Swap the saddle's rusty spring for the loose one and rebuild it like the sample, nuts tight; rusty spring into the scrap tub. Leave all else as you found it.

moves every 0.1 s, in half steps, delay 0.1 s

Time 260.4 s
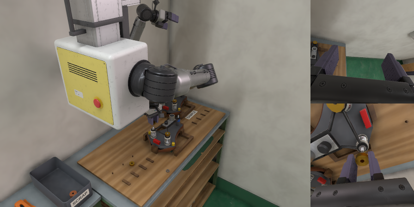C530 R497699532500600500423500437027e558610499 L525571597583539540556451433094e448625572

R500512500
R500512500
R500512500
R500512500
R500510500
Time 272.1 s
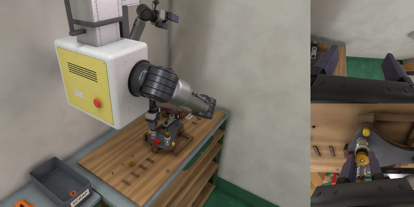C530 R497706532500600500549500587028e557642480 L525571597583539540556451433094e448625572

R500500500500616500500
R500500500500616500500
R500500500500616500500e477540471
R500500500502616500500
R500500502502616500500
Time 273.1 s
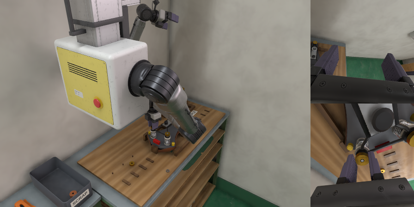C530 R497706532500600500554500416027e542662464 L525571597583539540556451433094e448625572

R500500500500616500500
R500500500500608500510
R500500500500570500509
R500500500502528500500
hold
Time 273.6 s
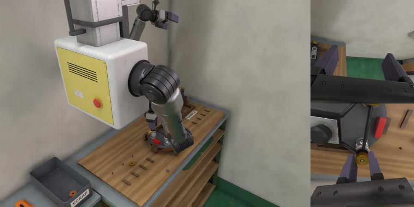C530 R497707532500600500466500406027e529670458 L525571597583539540556451433094e448625572

hold
hold
R500500500500492500500
R500500500500454500500e530486514
R500500500500412500500
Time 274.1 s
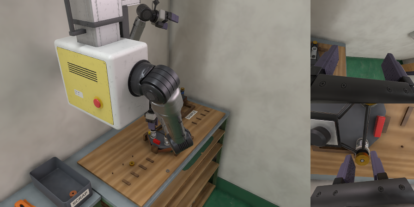C530 R497707532500600500465500406036e529670458 L525571597583539540556451433094e448625572

R502500502500388500500
R500500500498384500500e556466530
R498500500498384500500
R502500500500384500500
R500500500500386502500e545460531
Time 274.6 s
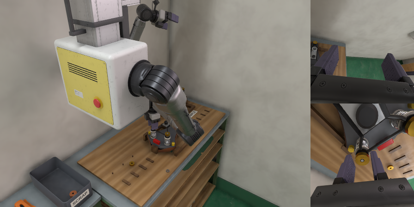C530 R496707532501600500553500415036e542662464 L525571597583539540556451433094e448626572

R500500500500386502500
R500498500500384500500
R500500500500384500500
R500500500500384500500
R500500500500384500500e526456535
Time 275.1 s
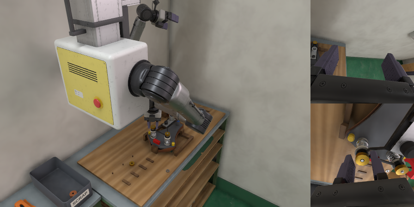C530 R496707532500600500600500491036e552652472 L525571597583539540556451433094e448625572

R500498500500384500500
R500498502500384500500
R500498500500386500500
R498500500498386500500
R500500500498384500500
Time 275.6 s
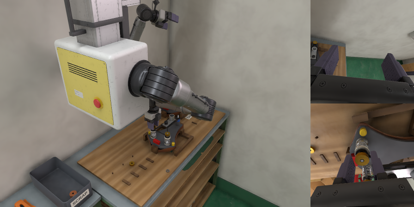C530 R497707532500600501550500586036e557642480 L525571597583539540556451433094e448625572

R500500502500384500500e506454532
R502500500500384500500
R500500500500384500500
R498500500500384500500
R500498500500384500500
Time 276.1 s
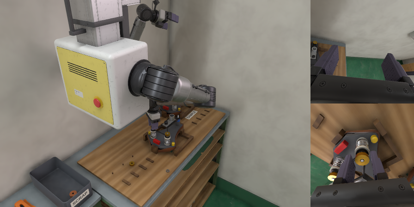C530 R497707532500600500461500592036e558631488 L525571597583539540556451433094e448625572

R500498500500384500500
R500500500500384500500
R500500500500384500500e493460527
R500500500500384500500
R500500500500386500500
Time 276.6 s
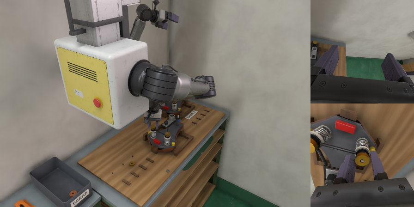C530 R497707532500600500400500504036e558621495 L525571597583539540556451433094e448625572

R500500498500392500500
R500500500500430500500
R500500500500472500500
R500500500
R500500500498500500480
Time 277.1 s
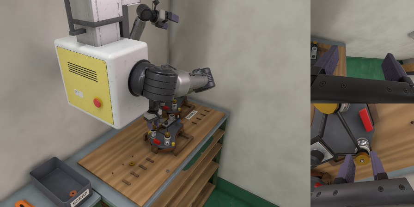C530 R496707532500600501422500437036e556615499 L525571597583539540556451433094e448625572

hold
hold
hold
hold
hold
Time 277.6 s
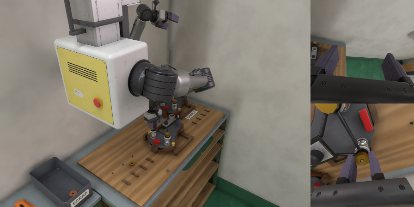C530 R496707532500600500423500437028e556615499 L525571597583539540556451433094e448625572

R500500500500546500500
R500500500500592500500
R500500500502616500500
R500500500502614500500e510530479
R500500500500616500500
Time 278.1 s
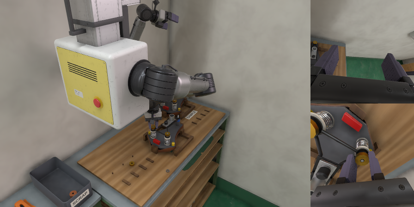C530 R497707532500600500400500493028e557620496 L525571597583539540556451433094e448625572

R500500500500616500500
R500500500500616500500
R500500500500616500500
R500500500500616500500
R500500500500616500500e498536475
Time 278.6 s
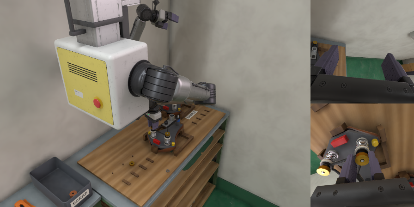C530 R497707532500600500442500582028e559629489 L525571597583539540556451433094e448625572

R498500500500616502500
R498500500500616502500
R498500500500616500500
R500500500500616500500
R500500500500616500500e487538471
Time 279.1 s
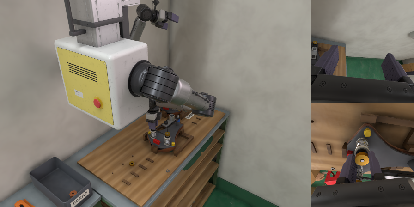C530 R497707532500600500540500592028e557639482 L525571597583539540556451433094e448625572

R500500500500616500500
R500500502500616500500
R500500500500616500500
R500500500502616500500e477538469
R500500500502616500500
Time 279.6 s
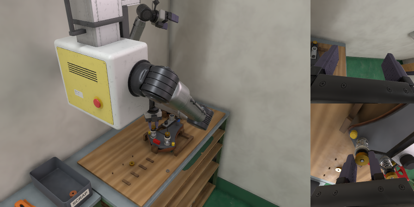C530 R497707532500600500599500513028e553650474 L525571597583539540556451433094e448625572

R500500502500616500500
R500500500500616500500
R500500500500616500500e463538471
R500500500500616500500
R500500502500614500500
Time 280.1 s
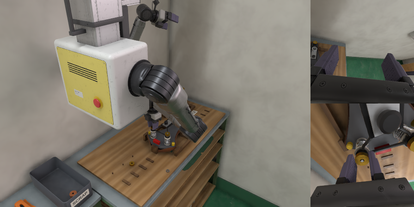C530 R496707532500600500562500421028e544660466 L525571597583539540556451433094e448625572

R500500502500614500500e452534471
R500500500500616500500
R500500500500608500510
R500500500500570500508
R500500500500528500500
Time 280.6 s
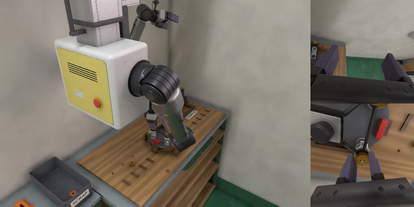C530 R497707532500600500469500405028e531669459 L525571597583539540556451433094e448625572

hold
hold
hold
R500500500500492500500
R500498500500454500500e530486512
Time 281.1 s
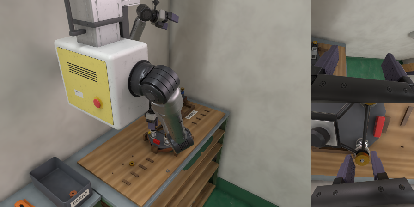C530 R496707532500600500465500406036e529670458 L525571597583539540556451433094e448625572

R500498500500412500500
R502500502500390500500
R500500500500384500500e556464530
R498500500500384500500
R502500500500384500500
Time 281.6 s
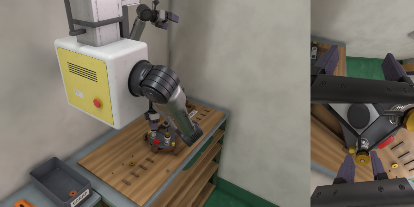C530 R496707532500600500544500410036e540664463 L525571597583539540556451433094e448625572

R500500500500384502500
R500500500500384502500e541458532
R500500500500384500500
R500500500500386500500
R498498500500386500500
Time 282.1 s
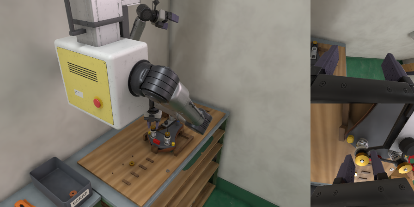C530 R497707532500600500600500492036e550654471 L525571597583539540556451433094e448625572

R500498500500384500500
R502500500500384500500e522454534
R500500500500384500500
R500500500500384500500
R498500500500384500500
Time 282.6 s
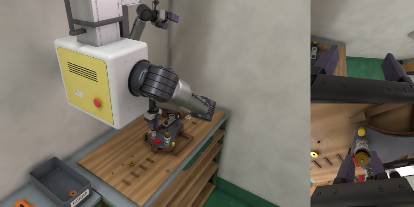C530 R497707532500600501559500581036e556643479 L525571597583539540556451433094e448625572

R500500500500386500500
R500498500500384500500
R500498500500384500500
R500500500500384500500e502456533
R500500500500384500500
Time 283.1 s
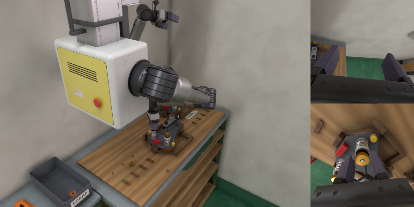C530 R496707532500600500461500592036e559633486 L525571597583539540556451433094e448625572

R502500502500384500500
R500500500500384500500
R498500500500386500500
R500498500500386500500
R500498500500384500500
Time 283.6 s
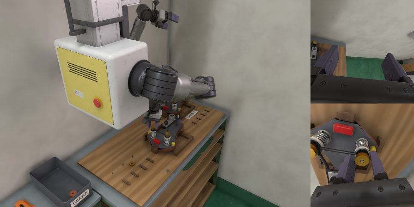C530 R496707532500600500401500515036e558623493 L525571597583539540556451433094e448625572

R500500500500384500500e489462526
R500500500500392500500
R500500500500430500500
R500500500500472500500
hold
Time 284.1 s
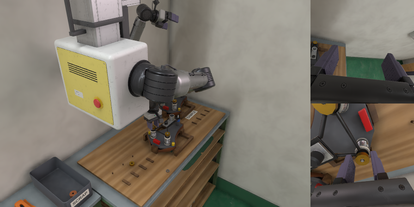C530 R497707532500600500422500437036e556615499 L525571597583539540556451433094e448625572

R500500500500500500480
hold
hold
hold
hold
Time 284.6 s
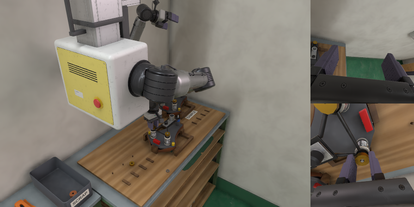C530 R496707532500600500423500437028e556615499 L525571597583539540556451433094e448625572

hold
R500500500500546500500
R500500500500594500500
R500500500500618500500
R500500500500618500500
R500500500500618500500
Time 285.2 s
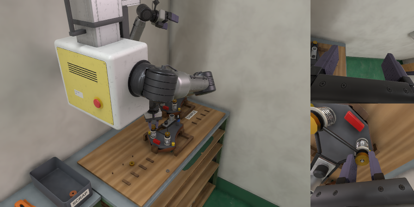C530 R497707532500600500401500484028e557620496 L525571597583539540556451433094e448626572

R500500500500618500500e504532478
R500500500500616500500
R500500500500618500500
R500500500500618500500
R500500500500618500500
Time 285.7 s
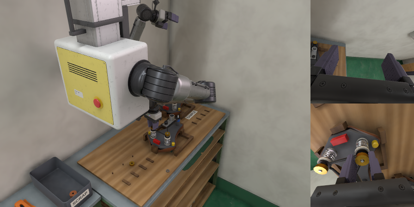C530 R496707532500600500436500577028e558629490 L525571597583539540556451433094e448625572

R500500500500618500500
R500500502500618500500e495536473
R500500502500618500500
R500500500500618500500
R500500500500618500500
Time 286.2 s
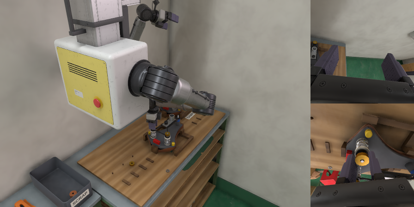C530 R496707532500600500535500594028e557639482 L525571597583539540556451433094e448625572

R500500500500618500500
R500500500500618500500e483538471
R500500500502618500500
R500500500502618500500
R500500500500616500500
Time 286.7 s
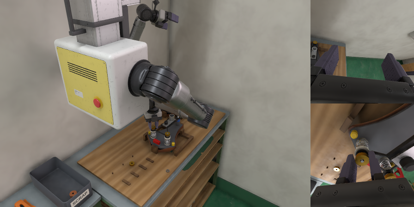C530 R497707532500600500599500517028e553650474 L525571597583539540556451433094e448625572

R500500500500610500500e472536473
R500500500500602500500
R500500500500590500500
R500500500500582500500
R500500500500572500500
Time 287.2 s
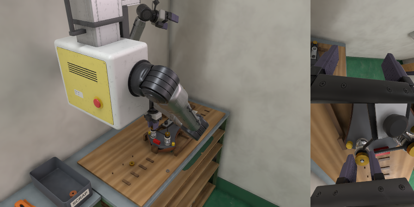C530 R497707532500600500577500436028e545659467 L525571597583539540556451433094e448625572

R500500500500564500500
R500500500500554500500e482514489
R500500500500542500500
R500500500500524500500
R500500500500510500500
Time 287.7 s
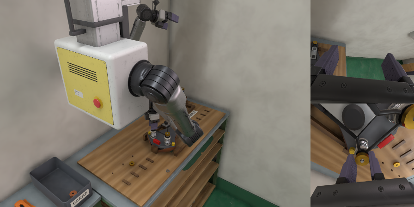C530 R497707532500600500526500404028e539664463 L525571597583539540556451433094e448625572

hold
hold
R500500500500516500500
R500500500500534500500
R500500500500542500500
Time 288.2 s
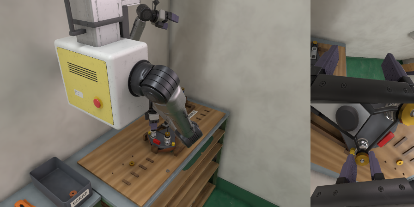C530 R497707532500600500519500402028e538665462 L525571597583539540556451433094e448625572

R498500500500540500500
R500500500500524500500
R500500500500510500500
hold
hold
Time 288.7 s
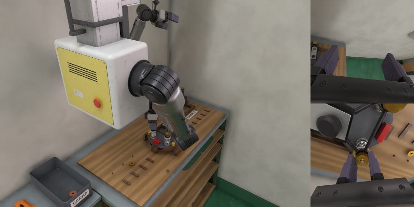C530 R497707532500600500493500400027e534667460 L525571597583539540556451433094e448625572

R500500500500516500500
R500500500500530500500
R500500500500538500500e485506493
R500500500500534500500
R500500500500524500500
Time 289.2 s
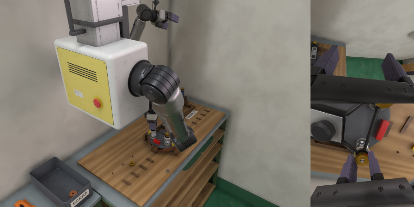C530 R497707532500600500477500403027e532668459 L525571597583539540556451433094e448625572

hold
hold
R500500500500502500510
R500500500500502500509
hold
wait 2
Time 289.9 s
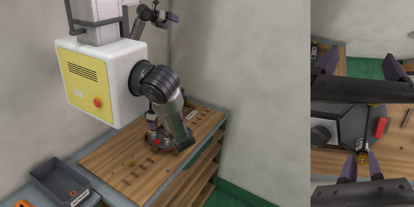C530 R497707532500600500468500405027e531669458 L525571597583539540556451433094e448625572

hold
R498500500500494500500
R498500500500456500500
R500500500500416500500
R504498503500394500500e556470528
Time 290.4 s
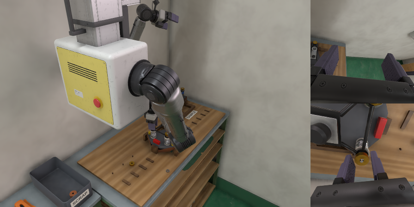C530 R496707532500600500478500402036e532668459 L525571597583539540556451433094e448625572

R502500500500390500500
R500500500500390500500
R500500500500390500500e543462530
R500498500500390500500
R502500500500390500500
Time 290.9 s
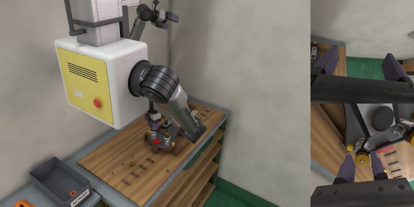C530 R496707532500600500568500426036e545660466 L525571597583539540556451433094e448625572

R500500500498390500500
R500500500498390500500e530458534
R500498502500390502500
R500500500500396502500
R498500498500434500500
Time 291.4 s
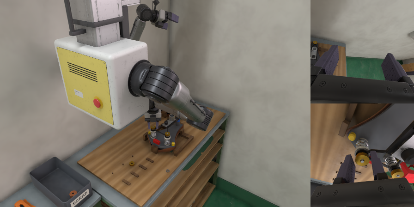C530 R497707532500600500600500505036e553650474 L525571597583539540556451433094e448625572

R498500500500474500500
hold
R500500500500500500480
R500500500
R500500500
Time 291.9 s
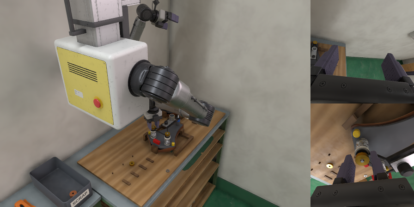C530 R497707532500600500590500544036e555647476 L525571597583539540556451433094e448625572

hold
hold
hold
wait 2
R500500500500522500500
R500500500500544500500
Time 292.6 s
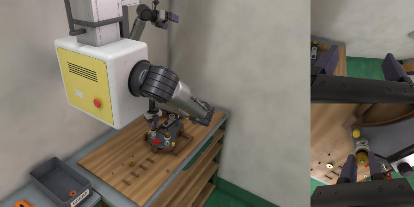C530 R497707532500600500590500544027e555647476 L525571597583539540556451433094e448625572

R500500500500556500500
R500500500500492500500
hold
hold
hold
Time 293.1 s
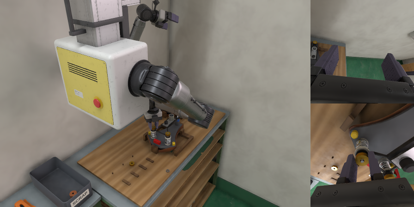C530 R497707532500600500594500533027e554649475 L525571597583539540556451433094e448625572

hold
R500500502500516500500
R500500502500536500500
R500500500500548500500
R500500498500548500500
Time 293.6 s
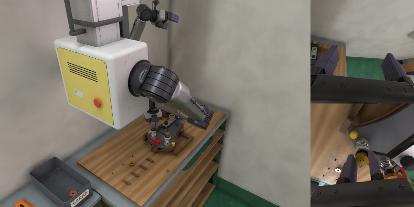C530 R497707532500600500598500520027e553650474 L525571597583539540556451433094e448625572

R500500500500534500500
hold
hold
R500500500500504500510
hold
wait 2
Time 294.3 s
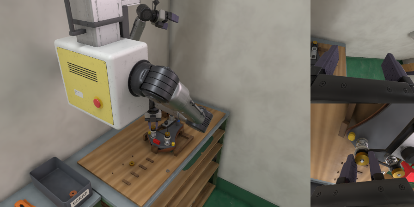C530 R497707532500600500600500502028e552652472 L525571597583539540556451433094e448625572

hold
hold
hold
hold
R500484500
R500468498500502500492e513488504
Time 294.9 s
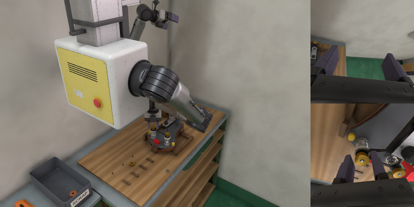C530 R497707532500600500600500501038e551652472 L525571597583539540556451433094e448625572

R506452489e522484500
R513448472500504500500e531488485
R523468441500508500500e542498457
R534494415500512500500
R540522402500512500500
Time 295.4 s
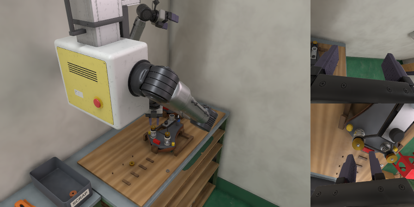C530 R499697526500600501600500498030e558650469 L525571597583539540556451433094e448625572

R540536402500512500500
R538544403498512500500
R537548405498514500500
R537554409500514500500
R534560413500512500500e524498411
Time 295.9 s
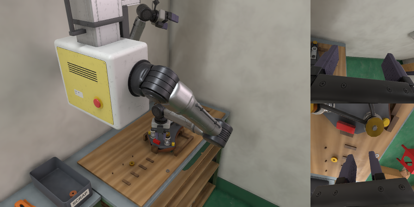C530 R509706502500600500599500486030e568653445 L525571597583539540556451433094e448625572

R533566417500512500500
R532572424500512500500
R525574441500512500500
R515568460500512500500
R508554479500510500500
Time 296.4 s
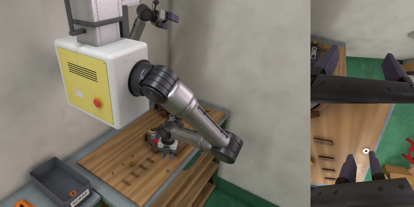C530 R517723481500600500597500475030e571653425 L525571597583539540556451433094e448625572

R504538491500506500500
R502518498500504500500
hold
R500500502
hold
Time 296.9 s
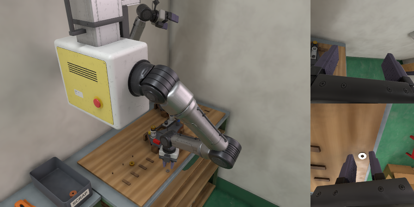C530 R518731479500600500595500470030e569655422 L525571597583539540556451433094e448625572

R500502500
R498514500
R498526500
R496530499
R498528500e495506507
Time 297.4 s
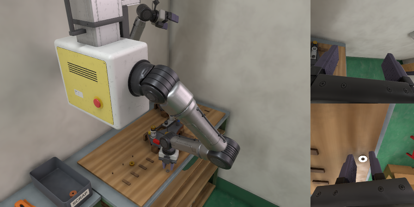C530 R518735479500600500595500470030e568656422 L525571597583539540556451433094e448625572

R500520498
R500512500500502500500
R500506500
hold
hold
